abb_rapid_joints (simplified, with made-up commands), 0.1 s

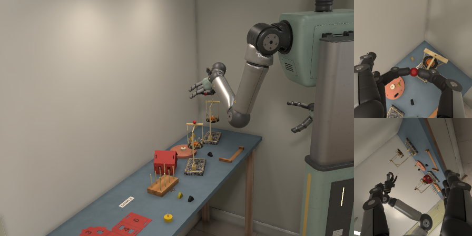R joints -35 45 -27 124 -9 1 -134, 314 -64 222, 56 75 -34, -61 10 -79, 126, tips 0 -75 145, 23 74 147, 0 74 147, -23 74 147. L joints 5 12 5 114 -25 -76 111, 616 313 307, 67 12 -73, -1 -99 -17, 12, tips 0 18 129, 23 -83 142, 0 -12 131, -23 -83 143. Torso joints 884. Base. Camera -1166 870 871, 91 -20 -35, -23 -97 -5
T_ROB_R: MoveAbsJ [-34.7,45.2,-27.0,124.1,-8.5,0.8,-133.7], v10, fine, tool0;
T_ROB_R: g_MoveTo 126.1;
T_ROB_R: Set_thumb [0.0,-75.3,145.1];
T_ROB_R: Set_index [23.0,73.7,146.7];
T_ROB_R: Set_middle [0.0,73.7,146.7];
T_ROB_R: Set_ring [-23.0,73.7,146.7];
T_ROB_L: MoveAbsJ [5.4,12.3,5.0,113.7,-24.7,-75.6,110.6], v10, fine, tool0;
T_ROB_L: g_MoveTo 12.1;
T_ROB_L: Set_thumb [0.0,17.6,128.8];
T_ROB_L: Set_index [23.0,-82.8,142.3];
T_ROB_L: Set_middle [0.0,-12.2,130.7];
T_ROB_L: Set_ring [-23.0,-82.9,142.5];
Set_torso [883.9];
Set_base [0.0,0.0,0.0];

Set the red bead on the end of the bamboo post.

T_ROB_R: MoveAbsJ [-34.8,45.2,-27.0,124.1,-8.5,0.8,-133.7], v10, fine, tool0;
T_ROB_R: Set_ring [-23.0,73.6,146.8];
T_ROB_L: MoveAbsJ [12.0,3.9,9.5,107.7,-33.5,-76.6,103.7], v400, fine, tool0;
T_ROB_L: g_MoveTo 0.0;
T_ROB_L: Set_thumb [0.0,14.4,127.4];
T_ROB_L: Set_index [23.0,-84.6,142.1];
T_ROB_L: Set_middle [0.0,-7.3,127.9];
T_ROB_L: Set_ring [-23.0,-83.0,142.3];
Set_base [0.0,0.3,0.0];
